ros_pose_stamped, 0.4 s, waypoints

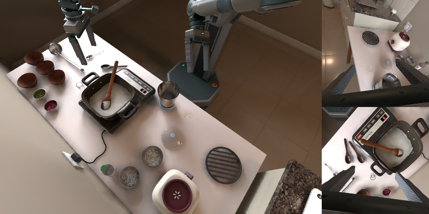R 796 -236 300, 11 4 -99, 80 59 11, 128. L 511 204 273, 51 56 -65, 85 -21 49, 128. Camera 1020 396 867, -36 -29 -89, -65 76 1
right_pose: {position: {x: 0.7959, y: -0.2361, z: 0.3000}, orientation: {x: 0.453, y: 0.890, z: 0.040, w: 0.039}}
right_gripper: {position: 0.1280}
left_pose: {position: {x: 0.5115, y: 0.2039, z: 0.2728}, orientation: {x: -0.655, y: -0.629, z: -0.418, w: 0.026}}
left_gripper: {position: 0.1280}

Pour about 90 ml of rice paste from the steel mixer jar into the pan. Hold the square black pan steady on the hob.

right_pose: {position: {x: 0.8132, y: -0.2411, z: 0.2750}, orientation: {x: 0.541, y: 0.839, z: 0.048, w: 0.045}}
left_pose: {position: {x: 0.5159, y: 0.1681, z: 0.2428}, orientation: {x: -0.739, y: -0.479, z: -0.472, w: 0.028}}
